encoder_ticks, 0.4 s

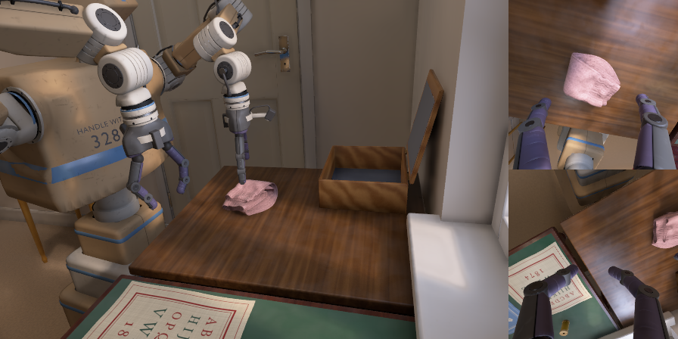R joints 139 25 -111 119 -66 29 115, 359 -172 150, 7 6 -100, 36 93 8, 46, tips 0 -31 146, 0 31 146. L joints 127 3 -110 93 -69 30 -66, 392 81 106, 0 0 -100, 39 -92 0, 126, tips 0 75 146, 0 -74 147. Torso joints 331. Base. Camera 816 -663 457, -43 81 -39, 90 43 -10
3625,2336,787,3397,1295,2382,3358,46,0,-31,146,0,31,146,3493,2080,792,3110,1258,2393,1292,126,0,75,146,0,-74,147,331,0,0,2048

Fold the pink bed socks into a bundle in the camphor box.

3624,2336,786,3397,1295,2382,3358,46,0,-31,146,0,31,146,3499,2094,777,3110,1264,2399,1485,126,0,75,146,0,-74,146,332,0,0,2048
